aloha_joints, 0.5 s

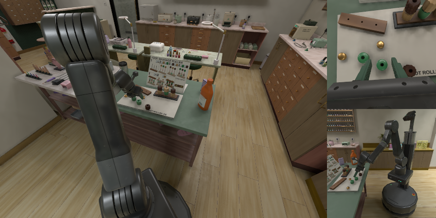R joints 14 33 97 -38 30 -112, 565 -252 78, 31 -40 -86, -79 -61 0, 49. Torso joints 236. Base. Head -32 43. Camera -98 -44 594, 62 -38 -68, -52 -85 0
[0.248, 0.583, 1.696, -0.659, 0.527, -1.958, 0.44, 0.236, 0.000, 0.000, 0.000, -0.550, 0.750]

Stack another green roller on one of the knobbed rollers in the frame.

[0.259, 0.644, 1.743, -0.790, 0.440, -1.818, 0.44, 0.236, 0.000, 0.000, 0.000, -0.548, 0.751]
